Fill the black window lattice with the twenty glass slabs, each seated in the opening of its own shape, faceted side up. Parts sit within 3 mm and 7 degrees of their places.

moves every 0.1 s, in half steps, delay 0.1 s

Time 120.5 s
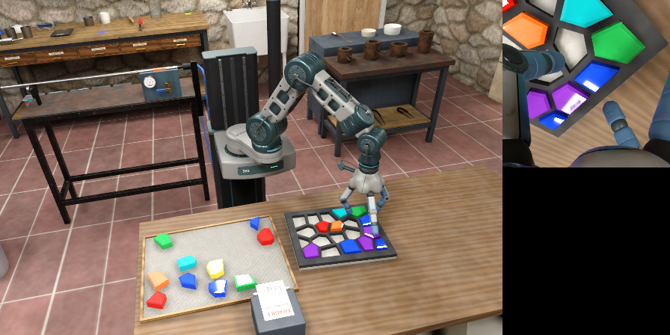C534 R582713501500600500600500503068t500456657i624500638m500543657r376500638e537605534

R392488482500526502500
R383494480500528500500
R382498481500528500500
R380500481502528501500
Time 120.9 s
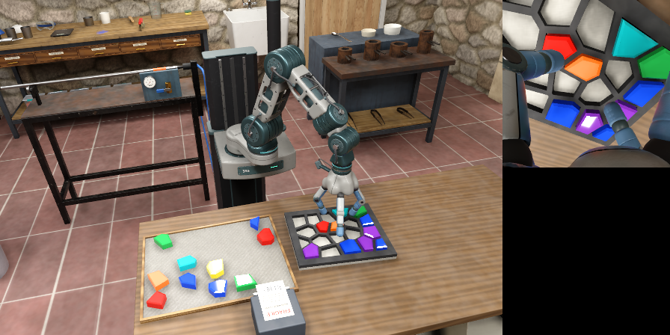C534 R560711497501600499599499485070t500455657i624500638m500544657r376500638e522599535

R382500481502530501500
R381500479500530502500
R381500479500528502500
R383502480500528502500
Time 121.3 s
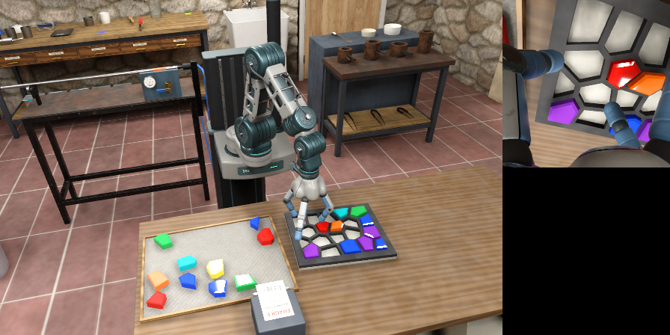C534 R535711492500600500593500464070t500455657i624500638m500544657r376500638e507596536

R388506481500528500500
R399514485500524500500
R414520487500520502500
R435526490500516502500
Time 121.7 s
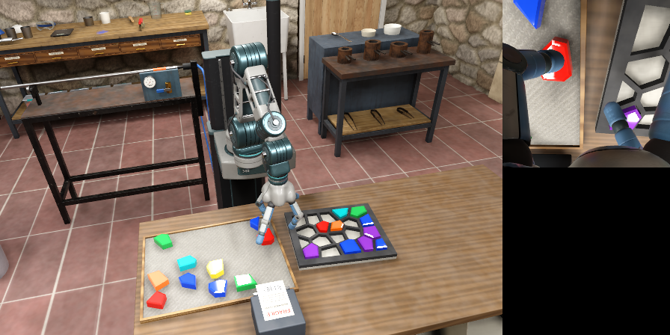C534 R512713489501600500585500447070t500455657i624500638m500544657r376500638e495595536

R454530491500512500500
R474526496
R487520499
R498512500
